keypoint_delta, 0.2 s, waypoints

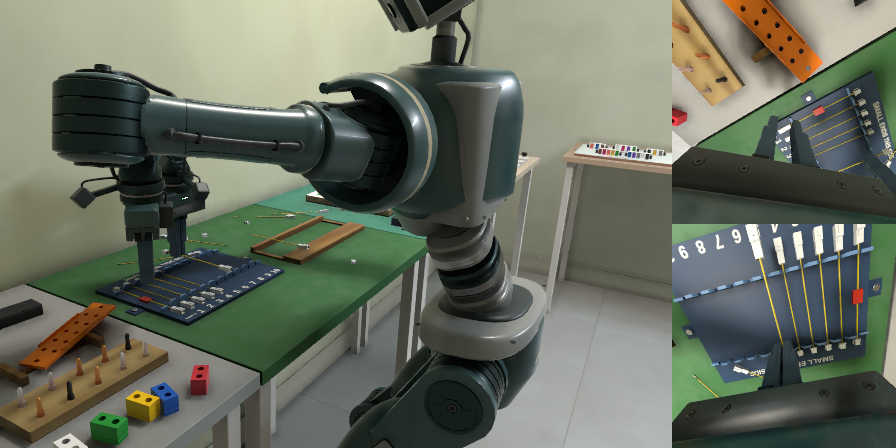R -291 386 1015, 0 100 -1, -49 -1 -87, 1. L -289 358 832, 0 100 0, -29 0 96, 19. Base. Camera 446, 1 30 95, 100 -4 0

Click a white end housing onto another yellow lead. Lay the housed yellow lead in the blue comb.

R500503501498500496502500504 L500500500 B500500500
